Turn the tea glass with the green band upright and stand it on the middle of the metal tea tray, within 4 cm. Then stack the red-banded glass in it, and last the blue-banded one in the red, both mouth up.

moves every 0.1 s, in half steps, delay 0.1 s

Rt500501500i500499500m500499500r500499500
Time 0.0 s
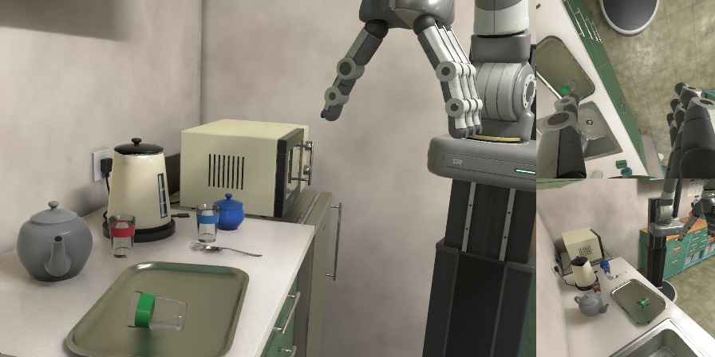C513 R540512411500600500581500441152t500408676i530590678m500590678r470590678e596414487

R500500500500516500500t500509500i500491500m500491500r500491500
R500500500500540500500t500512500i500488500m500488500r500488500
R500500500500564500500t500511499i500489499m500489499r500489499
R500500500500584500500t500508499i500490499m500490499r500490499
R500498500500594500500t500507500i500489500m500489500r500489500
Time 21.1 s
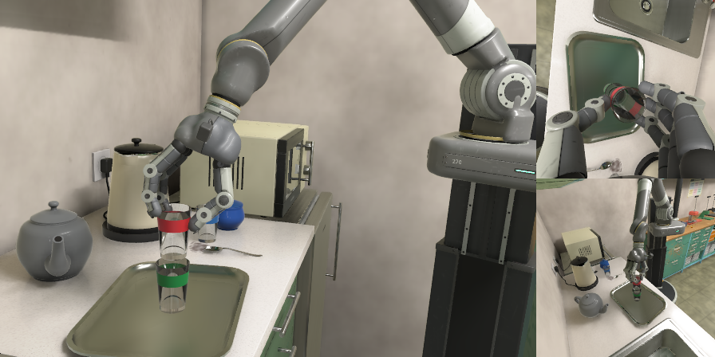C513 R464561452465591476406467511052t500465675i530529677m500540678r470524676e554434504

R500518500
R500536500502500500500
R500548500
R500548498502500500500
R500540500
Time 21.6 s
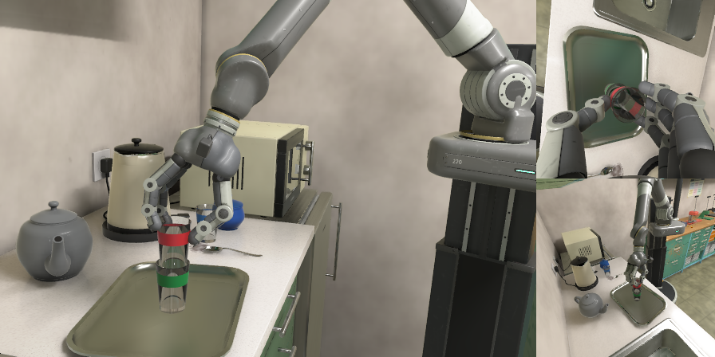C513 R464569452465591477406467511052t500465675i530529677m500540678r470524676e550437502

R500526500
R500512500t500515497i500494499m500483497
Rt500505499i500498500m500494499r500499500
Rt500499500i500501500m500501500r500501500
Rt500498500i500502500m500502500r500503500
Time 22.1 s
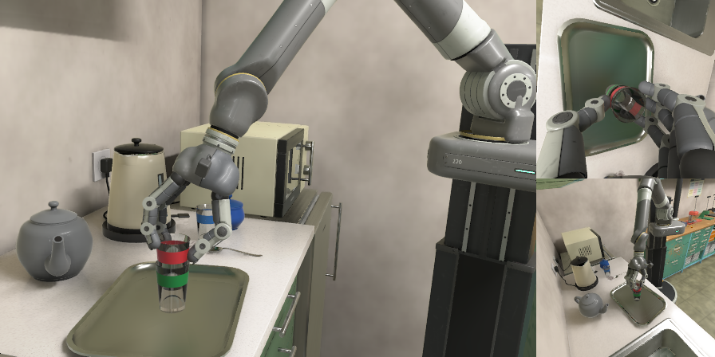C513 R464575452465591478406466511055t500463675i530530677m500541679r470524676e548441500

Rt500497500i500503500m500503500r500504500
Rt500496500i500504500m500504500r500505500
Rt500487500i500515500m500511499r500519501
Rt500489501i500514501m500508500r500519502
Rm500503500
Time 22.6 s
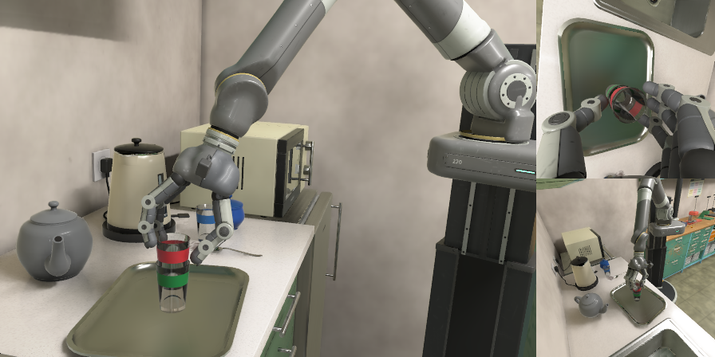C513 R464575452465591478406466511074t500454676i530543678m500550678r470540677e548441500

Rt500497500m500497500r500507501
Ri500502500r500503500
hold
hold
R500486500
R500468502
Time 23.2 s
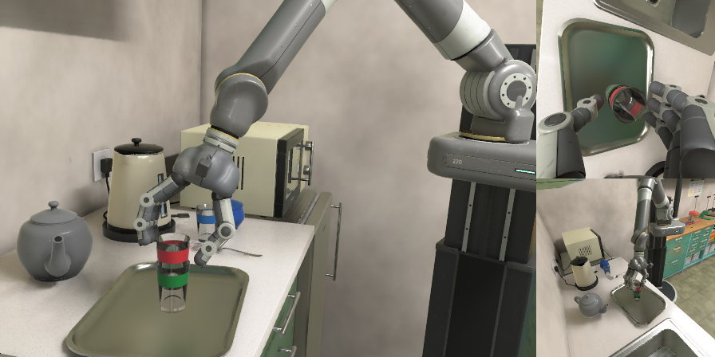C513 R464575452465591478406467511074t500451676i530547678m500548678r470547678e548441500

R502448514502498498500
R502436531504496499500
R502456563509492495500
R502486595515488494500
R500502607515484494500
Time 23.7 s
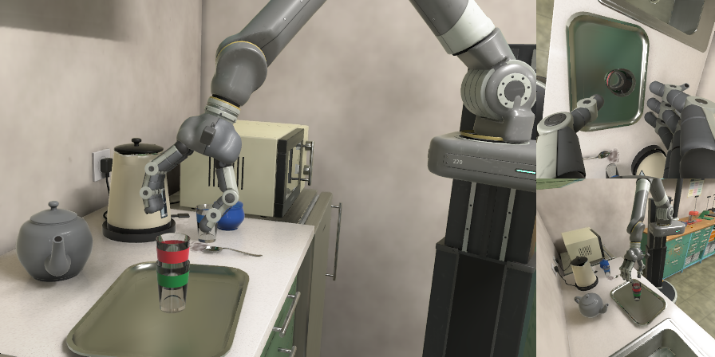C513 R464563462468593481405468505074t500451676i530547678m500548678r470547678e553434506

R502508609515484492500
R504508607517486492500
R502508607517486494500
R502510607517486494500
R502512607517486492500e497508540
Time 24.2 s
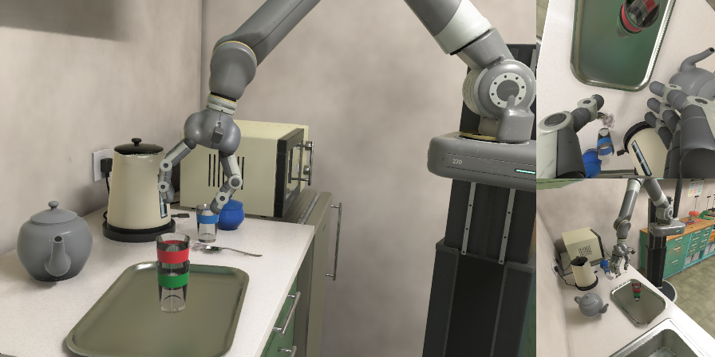C513 R465565496476597493404475484074t500451676i530547678m500548678r470547678e554433520

R502514605517486492500e495510540
R502518605515486494500e494510531
R502520605515486494500e493512525
R504524605517486494500e491516525
R503528601517486494500e489520525
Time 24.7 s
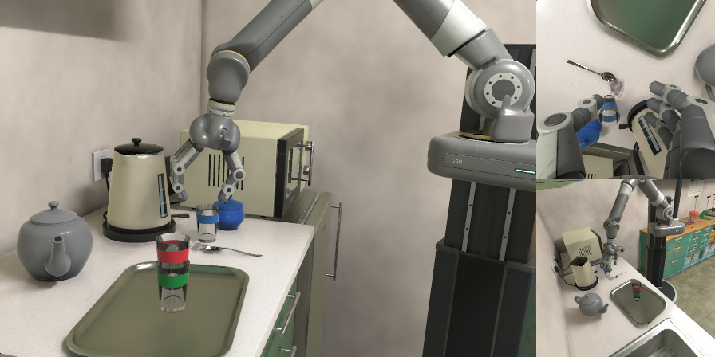C513 R466570523482598503406484469074t500451676i530547678m500548678r470547678e553436528

R502530591515486494500e485520522
R503524569513490496500e488516515
R503516543508494499500
R502508518
R499500504502500500500
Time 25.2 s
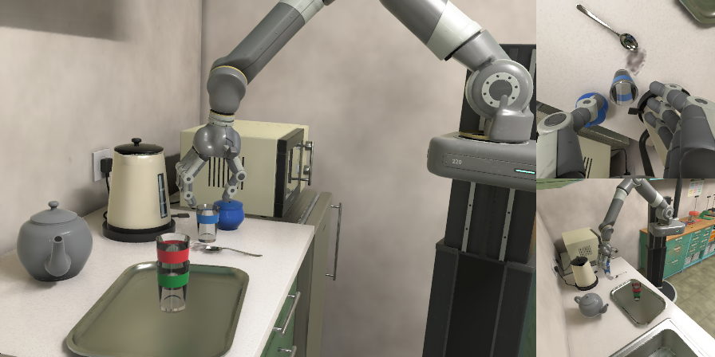C513 R467576542485598512409491459074t500451676i530547678m500548678r470547678e550441534

R500500500
hold
hold
R500508498
R500520498
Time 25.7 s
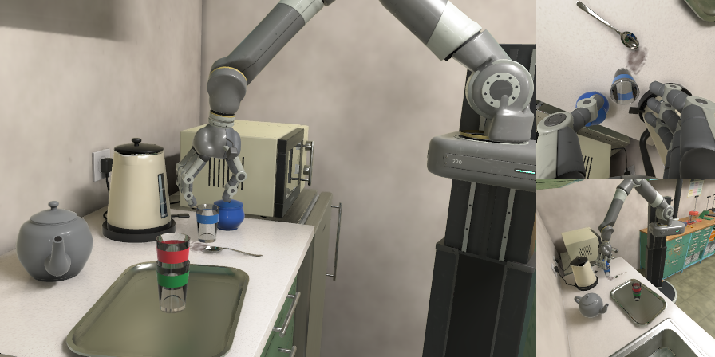C513 R467577543485598512409491459074t500451676i530547678m500548678r470547678e549441534

R500536498
R500546498
R502540500
R500526500
R500510500
